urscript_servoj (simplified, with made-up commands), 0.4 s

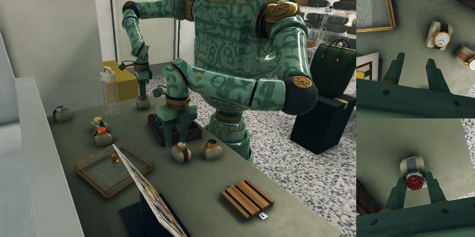R joints 93 51 -117 125 -134 79 -107, 358 -214 70, -1 0 -100, -27 -96 0, 36. L joints 63 49 -65 109 105 -115 2, 453 239 113, 1 -1 -100, -100 0 -1, 41. Torso joints 312. Base. Camera 782 761 539, -47 -73 -49, -85 52 3
right: servoj([1.6277, 0.8861, -2.0473, 2.1898, -2.3363, 1.3817, -1.8640])
right: rq_move(172)
left: servoj([1.0914, 0.8535, -1.1349, 1.9080, 1.8412, -2.0013, 0.0405])
left: rq_move(161)
set_torso([0.312])
set_base([0.000, 0.000, 0.0000])

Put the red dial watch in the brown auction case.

right: servoj([1.7809, 0.8630, -1.9650, 2.3026, -2.2158, 1.5338, -1.8627])
right: rq_move(176)
left: servoj([1.0902, 0.8540, -1.1339, 1.9061, 1.8404, -1.9998, 0.0372])
set_base([0.000, 0.000, -0.0003])
